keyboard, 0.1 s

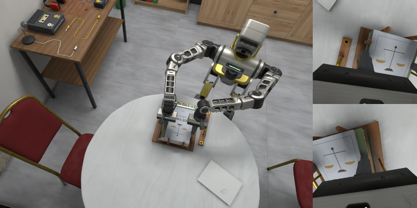R 106 1188 567, 0 99 -16, -97 4 25, 0. L 270 1187 521, -12 94 -31, -97 -5 24, 0. Base. Camera 1269, 3 86 51, 100 -4 0

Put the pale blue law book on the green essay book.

L> d1
